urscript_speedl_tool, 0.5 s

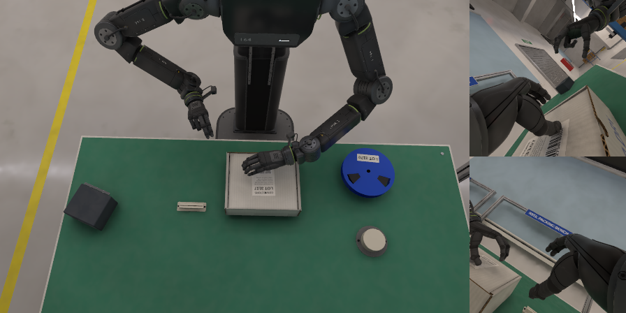R -95 1027 545, 33 53 -78, 8 -84 -54, 70, tips 12 -2 105, 20 81 105, 5 80 106, -9 34 55, -18 33 50. L 44 1093 453, -65 74 -16, 72 67 18, 44, tips 12 -13 104, 17 -69 106, 4 -70 105, -11 -70 102, -23 -69 93. Base. Camera 1194, -1 91 41, 100 1 0

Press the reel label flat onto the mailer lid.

speedl(in_tool([-0.001, 0.000, 0.000, 0.00, 0.00, 0.00]), a=5) # right
rq_move(35) # right
set_thumb([0.000, 0.000, 0.000]) # right
set_index([0.000, 0.000, 0.000]) # right
set_middle([0.000, 0.000, 0.000]) # right
set_ring([0.000, 0.000, 0.000]) # right
set_little([0.000, 0.000, 0.000]) # right
speedl(in_tool([-0.009, 0.007, -0.038, 0.00, 0.00, 0.00]), a=5) # left
rq_move(99) # left
set_thumb([0.000, 0.002, 0.001]) # left
set_index([0.000, 0.000, 0.000]) # left
set_middle([0.000, 0.000, 0.000]) # left
set_ring([0.000, 0.000, 0.000]) # left
set_little([0.000, 0.000, 0.000]) # left
set_base([0.000, 0.000, 0.000])
